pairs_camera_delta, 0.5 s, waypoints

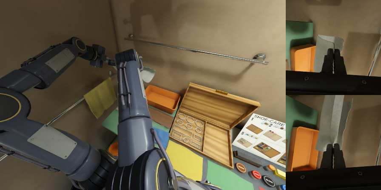R -39 -147 543, 6 -15 99, 4 -99 -15, 3. L -219 -223 616, 32 -10 94, 24 -95 -18, 2. Base. Head 15 45. Camera 736, 0 -71 -71

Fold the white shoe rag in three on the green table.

R: position x=-2 y=+2 z=-2 rotation rx=-1.4 ry=+0.1 rz=+0.2 grip=+1 | L: position x=-2 y=+3 z=-3 rotation rx=-1.4 ry=-0.2 rz=+0.5 grip=+1 | base forward=+0 left=+0 turn_left=+0.0 | head pan=+0.2 tilt=+0.0
